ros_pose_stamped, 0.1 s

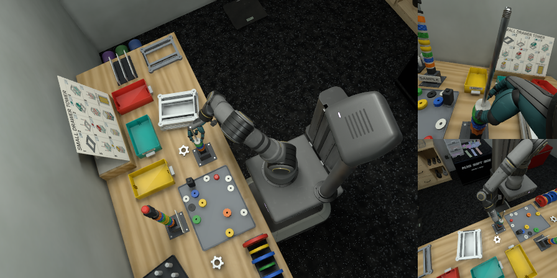R 327 -272 937, 22 50 -84, 92 -40 0, 14, tips 12 20 104, 12 58 105, 5 37 56. Base. Camera 290 330 2268, -1 -40 -92, -91 38 -16
pose: {position: {x: 0.3272, y: -0.2718, z: 0.9367}, orientation: {x: -0.802, y: -0.525, z: -0.237, w: 0.157}}
gripper: {position: 0.0143}
thumb: {thumb_x: 0.0122, thumb_y: 0.0203, thumb_z: 0.1044}
index: {index_x: 0.0124, index_y: 0.0575, index_z: 0.1054}
middle: {middle_x: 0.0055, middle_y: 0.0368, middle_z: 0.0556}
base: {forward: 0.0000, left: 0.0000, turn_left: 0.000}

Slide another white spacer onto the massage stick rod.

pose: {position: {x: 0.3271, y: -0.2715, z: 0.9317}, orientation: {x: -0.803, y: -0.525, z: -0.236, w: 0.156}}
gripper: {position: 0.0000}
thumb: {thumb_x: 0.0131, thumb_y: 0.0253, thumb_z: 0.1035}
index: {index_x: 0.0134, index_y: 0.0527, index_z: 0.1045}
middle: {middle_x: 0.0054, middle_y: 0.0368, middle_z: 0.0554}
base: {forward: 0.0002, left: 0.0001, turn_left: 0.000}
